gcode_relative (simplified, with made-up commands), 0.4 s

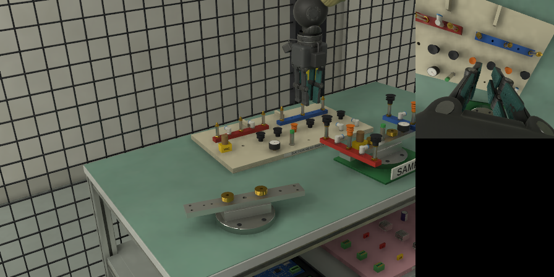R 793 -257 114, 1 0 -100, -52 -86 -1, 24. Base. Camera 299 936 570, 53 -75 -41, -83 -55 -7

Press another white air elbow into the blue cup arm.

G91 G1 X-63.7 Y-31.6 Z-23.2
